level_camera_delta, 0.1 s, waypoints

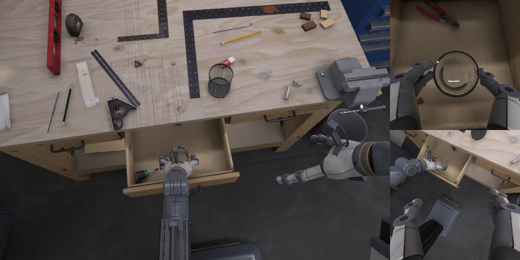R 240 590 146, -39 90 21, 74 16 65, 126, tips 0 -73 146, 12 72 147, -12 72 147. L -64 934 239, -3 82 57, 100 0 6, 81, tips 0 50 146, 12 -48 147, -12 -48 147. Camera 1018, -1 94 35, 100 1 0

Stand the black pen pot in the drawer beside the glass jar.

R484509532500499500480t500510500i500489500m500489500 L501465501500500500501t500500500i500500500m500499500
